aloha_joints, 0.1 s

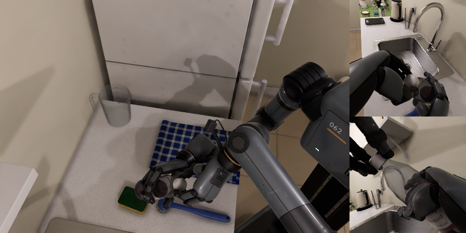R joints -14 19 -7 125 10 -14 56, 569 -228 198, 72 60 -34, 67 -47 57, 33, tips 17 22 125, 27 84 126, 6 60 124, -15 74 120. L joints 86 18 -56 93 -137 97 -45, 514 -194 284, 29 -57 -77, -76 -62 17, 20, tips 23 -28 123, 26 -69 125, 6 -60 123, -14 -42 56. Torso joints 747. Camera 741 102 1021, -35 -52 -78, -83 56 0
[1.492, 0.315, -0.977, 1.621, -2.399, 1.698, -0.777, 0.21, 0.023, -0.028, 0.123, 0.026, -0.069, 0.125, 0.006, -0.060, 0.123, -0.014, -0.042, 0.056, -0.239, 0.333, -0.122, 2.180, 0.175, -0.247, 0.978, 0.35, 0.017, 0.022, 0.125, 0.027, 0.084, 0.126, 0.006, 0.060, 0.124, -0.015, 0.074, 0.120, 0.747]

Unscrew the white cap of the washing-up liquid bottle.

[1.530, 0.290, -0.975, 1.549, -2.320, 1.730, -0.687, 0.06, 0.021, -0.059, 0.111, 0.024, -0.049, 0.118, 0.006, -0.051, 0.119, -0.013, -0.042, 0.057, -0.239, 0.335, -0.122, 2.186, 0.170, -0.250, 0.974, 0.18, 0.017, 0.041, 0.122, 0.030, 0.075, 0.127, 0.006, 0.055, 0.123, -0.015, 0.073, 0.120, 0.744]
